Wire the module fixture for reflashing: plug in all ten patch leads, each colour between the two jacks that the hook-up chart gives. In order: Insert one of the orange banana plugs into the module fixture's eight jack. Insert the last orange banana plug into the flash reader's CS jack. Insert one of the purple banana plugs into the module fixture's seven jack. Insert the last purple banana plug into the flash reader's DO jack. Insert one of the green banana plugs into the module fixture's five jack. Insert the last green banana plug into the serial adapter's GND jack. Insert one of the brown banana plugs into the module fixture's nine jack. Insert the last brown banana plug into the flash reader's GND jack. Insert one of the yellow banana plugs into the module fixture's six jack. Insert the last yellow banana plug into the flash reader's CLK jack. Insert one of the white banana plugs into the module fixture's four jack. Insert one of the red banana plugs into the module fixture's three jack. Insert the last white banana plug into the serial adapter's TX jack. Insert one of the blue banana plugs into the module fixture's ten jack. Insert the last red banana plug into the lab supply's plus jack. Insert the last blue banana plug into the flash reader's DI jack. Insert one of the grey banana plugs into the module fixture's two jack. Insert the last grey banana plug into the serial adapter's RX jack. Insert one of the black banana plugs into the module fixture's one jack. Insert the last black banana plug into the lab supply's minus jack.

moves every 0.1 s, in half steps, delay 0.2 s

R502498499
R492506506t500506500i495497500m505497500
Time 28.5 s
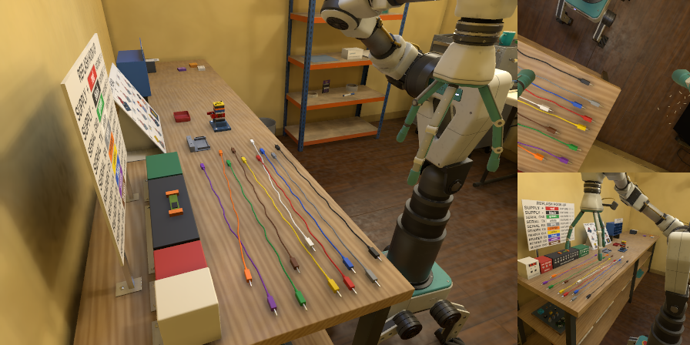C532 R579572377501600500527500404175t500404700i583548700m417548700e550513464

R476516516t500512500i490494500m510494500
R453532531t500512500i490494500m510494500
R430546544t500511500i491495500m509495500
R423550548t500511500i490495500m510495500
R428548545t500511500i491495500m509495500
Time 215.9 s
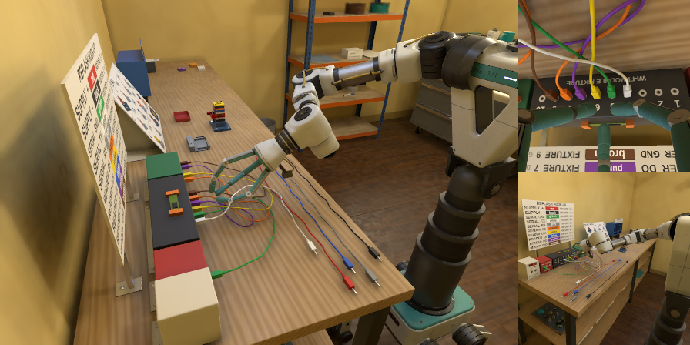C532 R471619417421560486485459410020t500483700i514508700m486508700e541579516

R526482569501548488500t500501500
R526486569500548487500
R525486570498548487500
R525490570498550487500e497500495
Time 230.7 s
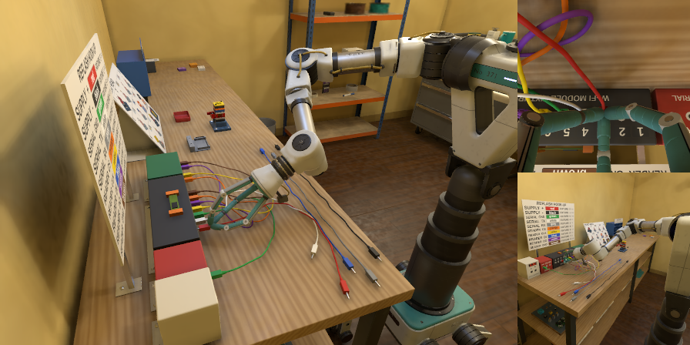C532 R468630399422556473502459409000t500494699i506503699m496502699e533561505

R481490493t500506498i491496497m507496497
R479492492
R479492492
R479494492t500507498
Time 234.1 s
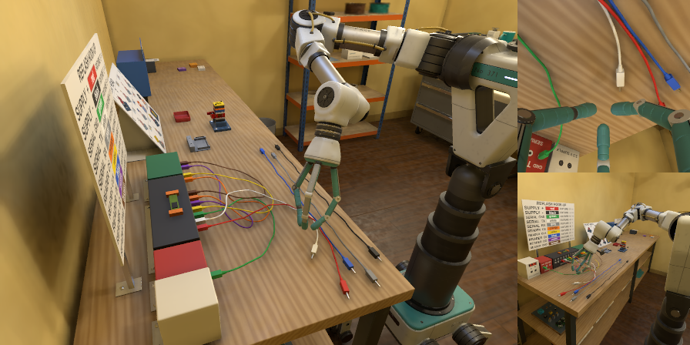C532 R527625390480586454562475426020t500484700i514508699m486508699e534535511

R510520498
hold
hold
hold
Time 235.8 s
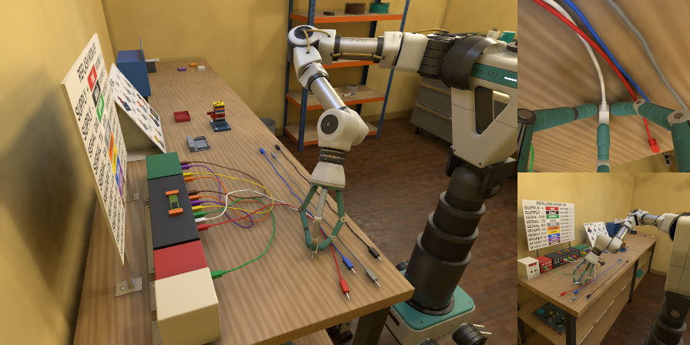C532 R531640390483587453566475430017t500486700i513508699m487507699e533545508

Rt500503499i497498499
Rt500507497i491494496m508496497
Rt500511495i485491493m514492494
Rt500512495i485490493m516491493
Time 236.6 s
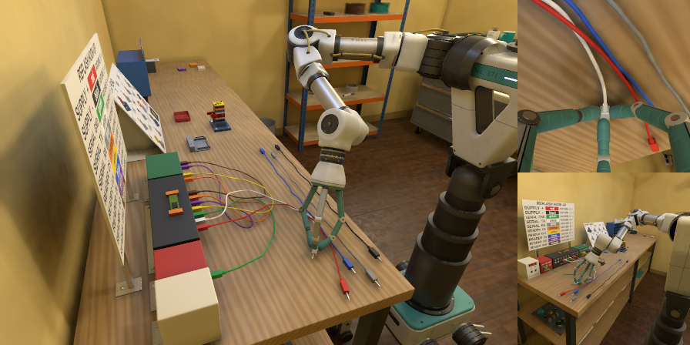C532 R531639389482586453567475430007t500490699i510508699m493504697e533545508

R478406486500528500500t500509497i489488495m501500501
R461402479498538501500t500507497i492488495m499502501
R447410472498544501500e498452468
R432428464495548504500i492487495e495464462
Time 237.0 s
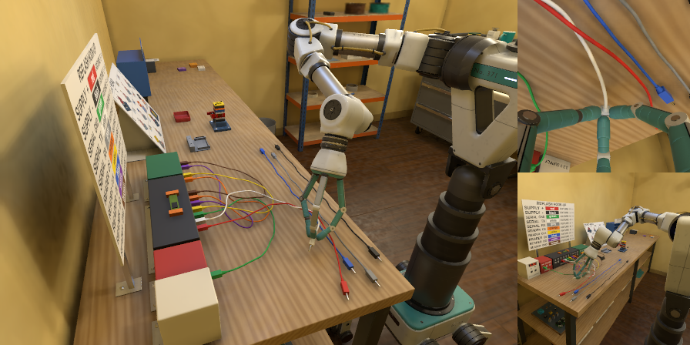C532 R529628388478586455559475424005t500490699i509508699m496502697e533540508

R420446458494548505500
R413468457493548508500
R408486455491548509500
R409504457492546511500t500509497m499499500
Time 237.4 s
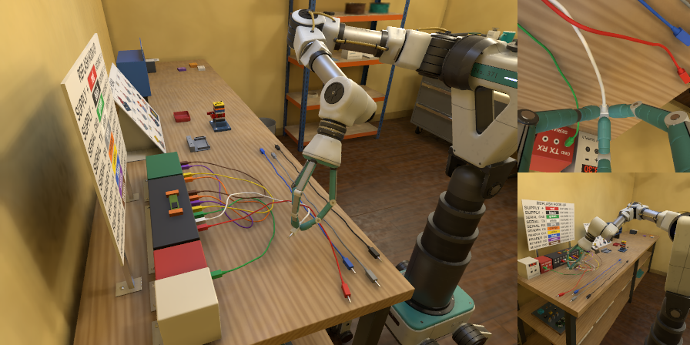C532 R517617383466585460538473412006t500489698i510506699m495504697e532533502

R409516457491546513500e489538434
R414528459490544516500t501510497i491488495m500499500e491544429
R417538460489544519500m500500501e493550426
R418548462490540520500t501511497i490487494m501499500e496558427
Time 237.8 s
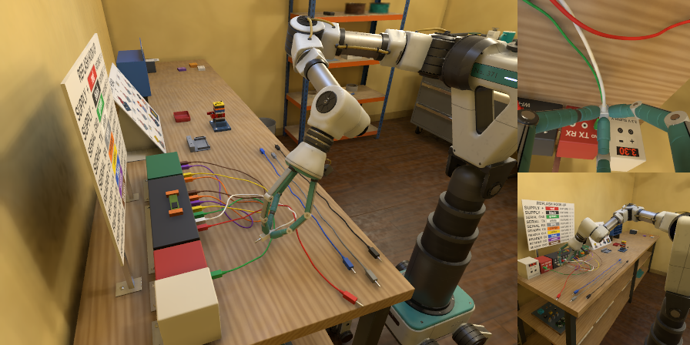C532 R500617377452581467516471406006t500489698i510506699m494503697e530537491

R421556464491534518500t501510497i491488495m499500500e500562429
R433554470495522513500i489487494m501499499
R447544477t501512496i488486494m503498499
R469526486t501511496i489487494m501499500
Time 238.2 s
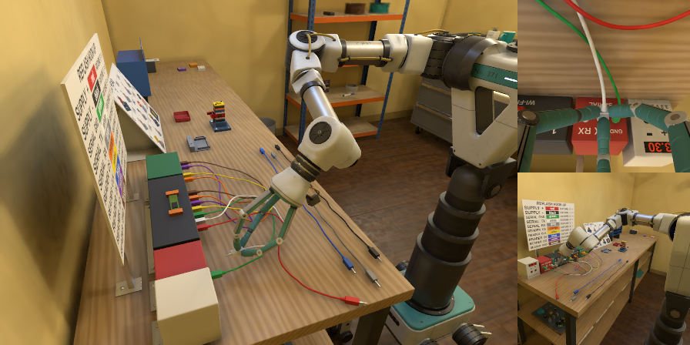C532 R486625372438575475498467406007t500489699i510506699m494503697e529545479

Rt501509497i491489495m499500501
Rt501508497m498501501
Rt501509497i490488495
Rt501510497
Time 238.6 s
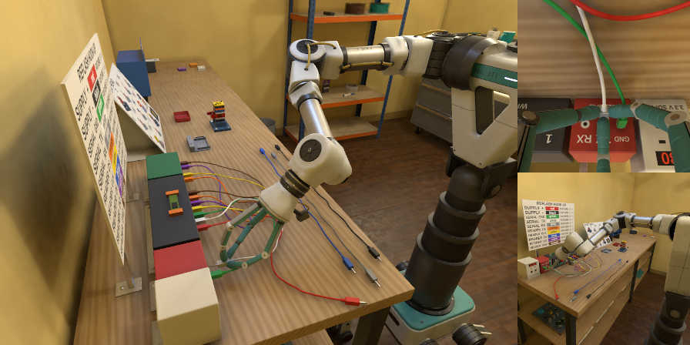C532 R480630369436573476496466406007t500489699i510506699m494503698e530550474

Rt500506498i494492497m498501501
R502498499
R499498498501502497500i494493497m503499498
R496498497500504496500
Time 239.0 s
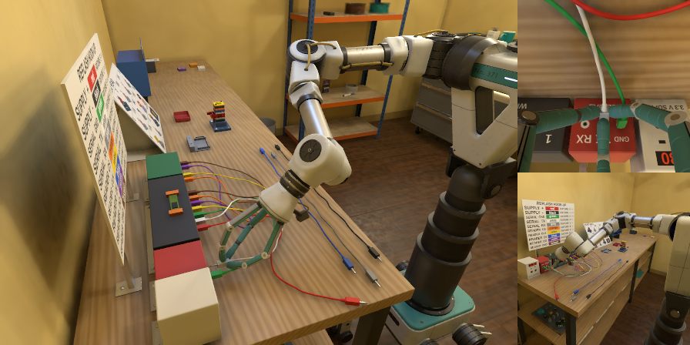C532 R480630369436573476496466406008t500489699i510507699m492504699e530550474

R494496496
R494496496501502497500m499501500
R494496496
R493496494m501499500
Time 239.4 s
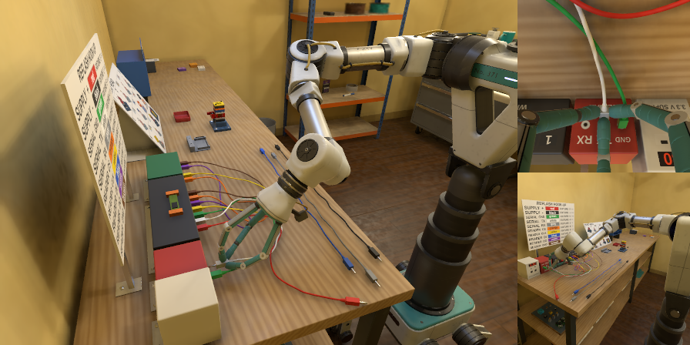C532 R479630369437574477494466406007t500489699i510507699m495503697e530550474

R491496495
R494498496
R496498497i495492497m499501501
R499498498
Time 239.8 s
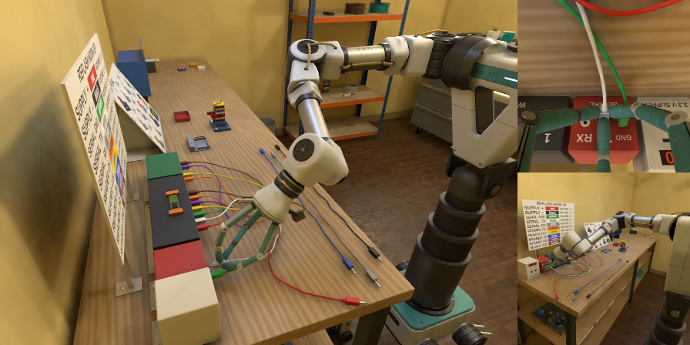C532 R478630369437575478494467406006t500489699i510507699m495503697e530550473

Rt500507498i493491497m501500500
Rt500506498i493493497
hold
Rt500507498i492491496
R502500499497500508500t500508498i491490496m503498499
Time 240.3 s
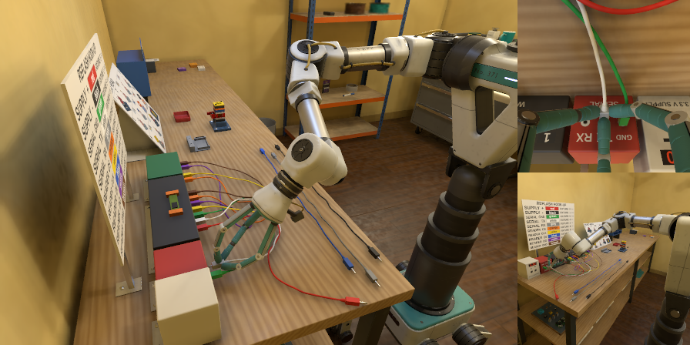C532 R477630369437575478494467406007t500489699i511507699m494504697e530550472

R502500499494500516500
R499502498493500519500t500510497i489489495m506497498
R496500495494500516500t501513495i487487493m508495496
R491500495t501514494i484486492m509494495
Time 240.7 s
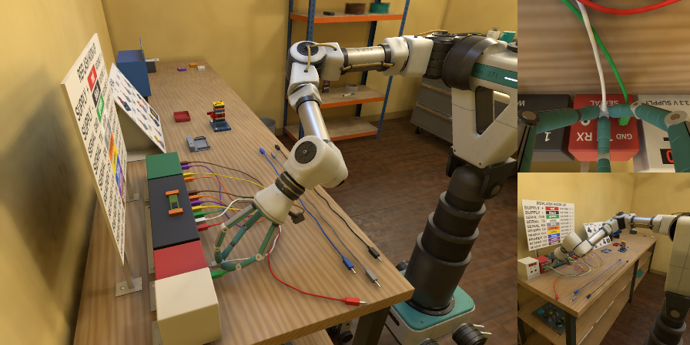C532 R477630369434571476495465407006t500489699i510506699m496503697e530551473

R488500494498500505500t500517494i479489491m512493494
R488500494t500519493i477487490m514492494
Rt500519493i476486489m514492493
hold
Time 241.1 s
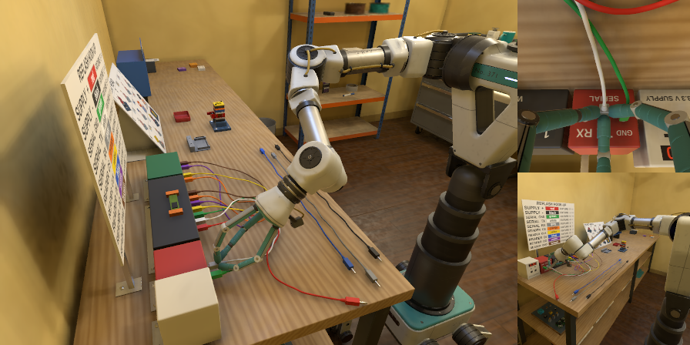C532 R476630368430567475497463407003t500490699i510506699m498501695e530553473

hold
R502500499498500505500m513492494e500502500
R510502502496502511500t500513495i483489493m508495497e501508502
R517504503494502516500t500503499i494495498m497501502
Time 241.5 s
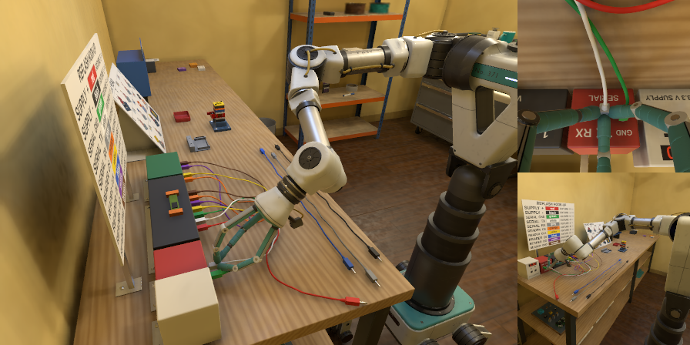C532 R475630368430567475497462407002t500490698i509507699m499501695e530553473

R524504504493500519500t500496501i502499500m490506504
R526504503495500518500t500495501i504499500m488506504
R524500504495500513500t500496501i504499501m491505503
R516500501497500508500i504499501m497501501
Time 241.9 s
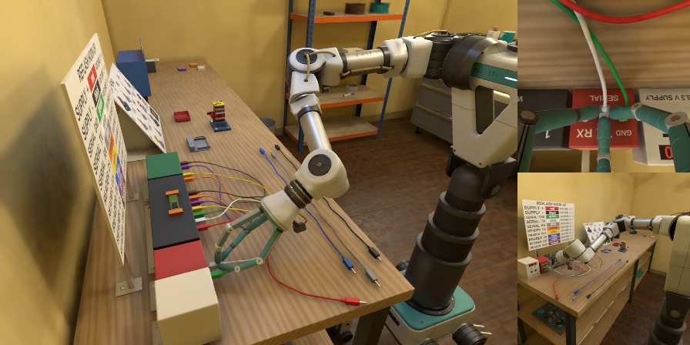C532 R477630368425560473500460408010t500487699i509508699m492505698e530555473

Rt500500501
Rt500501500i503500501
hold
hold
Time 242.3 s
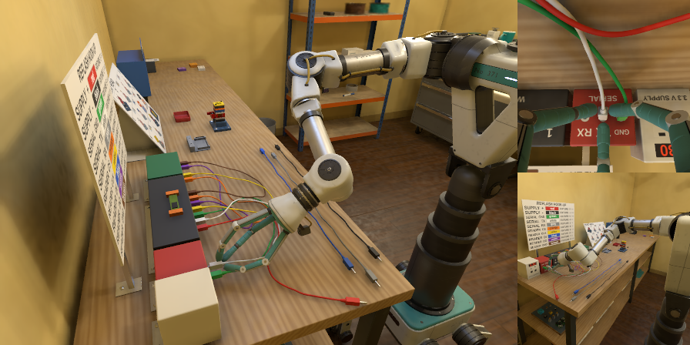C532 R479630369422556472502458409016t500485700i512507699m487507700e530558474

Rt500506500i496497500m505498500
Ri495497500
Rt500506500i495497500m505497500
Rt500506500i495497500m505497500
Rt500501500i499499500m505497500
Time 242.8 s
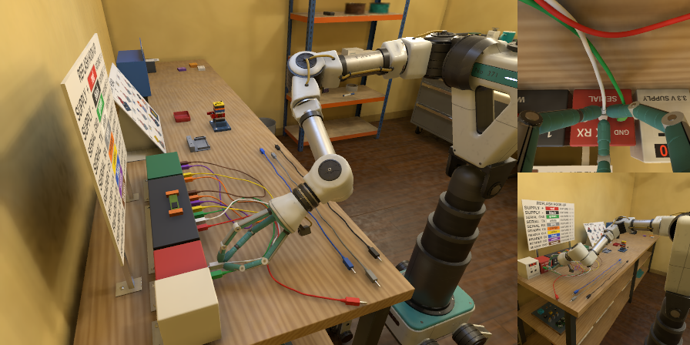C532 R479630369422556472502458409007t500491700i509505700m491505700e530558474

Rt500500499i499499499m505497500
Rm505497500
Rm502499499
Rt500506498i493496497m506497497
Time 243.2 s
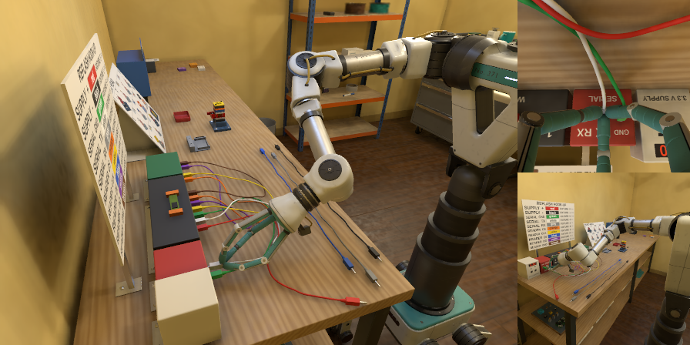C532 R479630369422556472502458409002t500491700i508505700m496502700e530558474

Rt500509497i490494496m508495495
R502498499m508495496
R499496498i491495497m509495496
R494496496t500508497i490494496m510494495
R488492494m510494496
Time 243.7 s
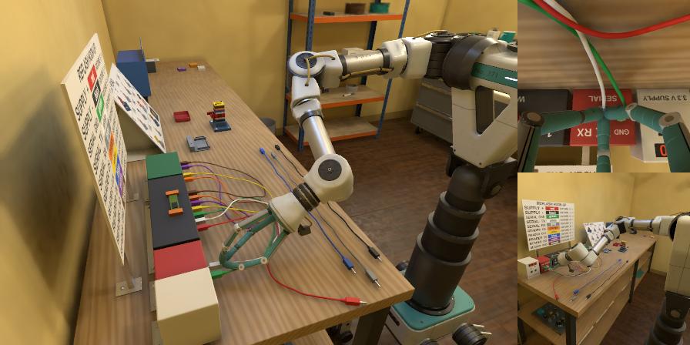C532 R479630369422556472502458409000t500494699i506503699m497502699e530558474

R486492493t500509497i489494495m511493495
R481490493t500507498i491496497m508495497
R479492492
R479492492
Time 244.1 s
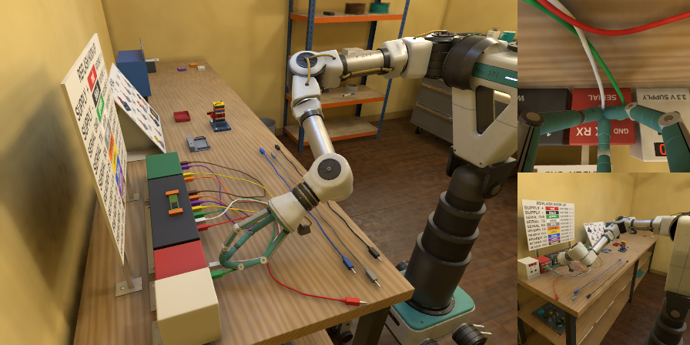C532 R479630369422557472502458409000t500493699i506502699m498502699e530558474

R478492491
R480494492
hold
hold
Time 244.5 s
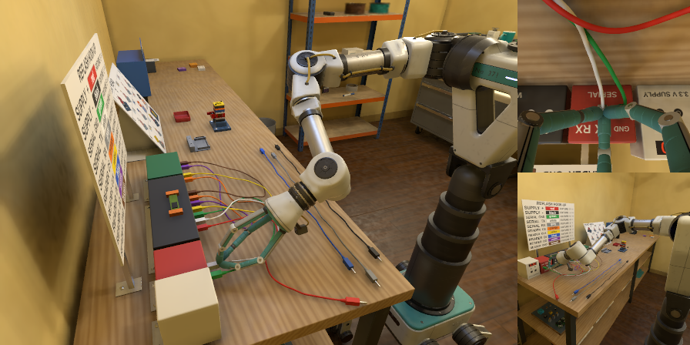C532 R477629368423557473502459409000t500492699i506502699m499502699e531557473

hold
R492496497
R500498500t500505499i494500498m503499498e499498503
R503498501t500498499i502504499m495504499
